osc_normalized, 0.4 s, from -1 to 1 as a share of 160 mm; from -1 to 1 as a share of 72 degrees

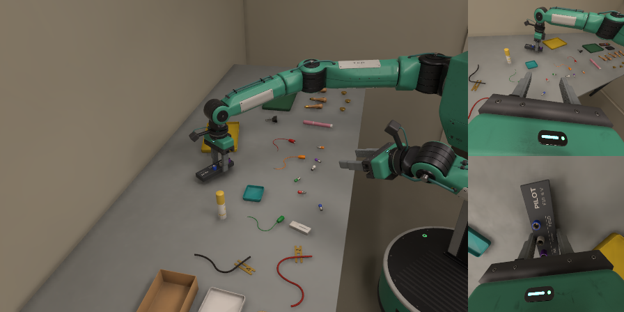R 751 -566 31, 5 1 -100, 12 -99 0, 43. L 617 -101 243, 13 -92 -37, -99 -14 0, 59. Camera 1309 458 832, -43 -71 -55, -83 55 -7

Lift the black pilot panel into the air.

[-0.122, 0.305, 0.407, 0.040, 0.007, 0.190, 0.39, 0.000, 0.000, 0.000, 0.000, 0.000, 0.000, -0.08]
